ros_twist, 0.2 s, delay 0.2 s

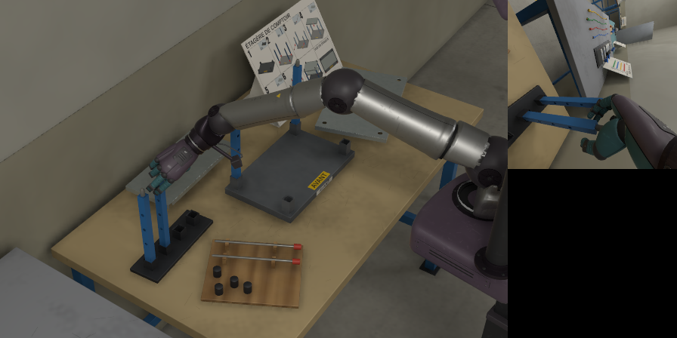R 750 355 252, 61 14 -78, -22 98 0, 37, tips 15 21 124, 23 73 125, 6 73 125, -9 40 66, -21 39 60. Base. Camera -482 1318 1564, 53 -56 -63, -73 -69 0

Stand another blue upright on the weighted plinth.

twist: {linear: {x: 0.000, y: 0.000, z: 0.000}, angular: {x: 0.00, y: 0.00, z: 0.00}}
gripper: {position: 0.021}
thumb: {thumb_x: -0.001, thumb_y: 0.058, thumb_z: 0.000}
index: {index_x: -0.005, index_y: -0.031, index_z: 0.000}
middle: {middle_x: -0.007, middle_y: -0.039, middle_z: -0.006}
ring: {ring_x: 0.000, ring_y: 0.000, ring_z: 0.000}
little: {little_x: 0.000, little_y: 0.000, little_z: 0.000}
cmd_vel: {linear: {x: 0.000, y: 0.000}, angular: {z: 0.00}}
